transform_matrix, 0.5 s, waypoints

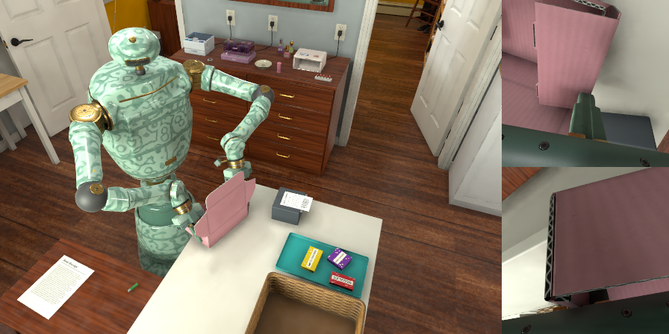R 492 -138 27, 61 1 -79, -2 100 -1, 9. L 494 84 95, 34 -15 -93, -4 98 -17, 0. Base. Camera 1188 -603 1088, -52 55 -66, 73 68 -1
right matrix: -0.790 -0.024 0.612 0.492 -0.023 1.000 0.009 -0.138 -0.612 -0.007 -0.791 0.027; gripper: 0.009
left matrix: -0.938 -0.039 0.345 0.494 -0.095 0.985 -0.147 0.084 -0.334 -0.170 -0.927 0.095; gripper: 0.000
base: 0.000 0.000 0.000

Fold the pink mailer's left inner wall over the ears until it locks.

right matrix: -0.780 -0.024 0.626 0.493 -0.026 1.000 0.006 -0.138 -0.626 -0.012 -0.780 0.024; gripper: 0.008
left matrix: -0.937 -0.038 0.348 0.493 -0.142 0.951 -0.276 0.093 -0.320 -0.308 -0.896 0.082; gripper: 0.066
